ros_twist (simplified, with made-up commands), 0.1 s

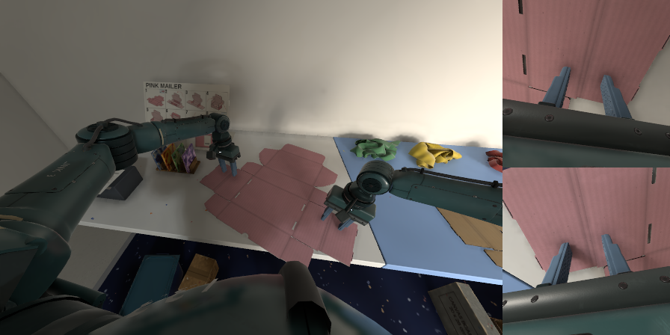R 437 -166 20, 3 12 -99, 34 93 12, 44. L 580 221 21, -4 -11 -99, 34 93 -12, 44. Base. Head 13 42. Camera 111 19 493, 72 17 -67, 23 -97 0

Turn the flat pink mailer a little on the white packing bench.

right_twist: {linear: {x: 0.000, y: -0.001, z: -0.007}, angular: {x: 0.00, y: 0.00, z: 0.00}}
right_gripper: {position: 0.044}
left_twist: {linear: {x: -0.001, y: 0.000, z: -0.008}, angular: {x: 0.00, y: 0.00, z: 0.00}}
left_gripper: {position: 0.044}
cmd_vel: {linear: {x: 0.000, y: 0.000}, angular: {z: 0.00}}
head: {pan: 0.00, tilt: 0.00}
